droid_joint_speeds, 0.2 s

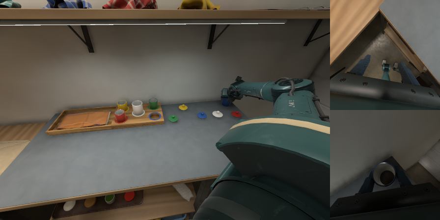R joints 81 86 -111 49 -97 27 36, 366 -858 47, 37 -60 -71, -84 -54 1, 54. L joints 78 59 -70 120 -98 97 59, 417 239 139, 14 0 -99, 0 -100 0, 80. Torso joints 401. Base. Head -42 36. Camera 94 -58 485, 60 -54 -59, -67 -74 0

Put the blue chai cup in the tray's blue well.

[0.01, 0.01, 0.00, 0.03, -0.05, 0.01, 0.04, 0.56, 0.00, 0.00, 0.00, 0.00, 0.00, 0.00, 0.00, 0.28, 0.000, 0.000, 0.000, 0.00, 0.00, 0.00]
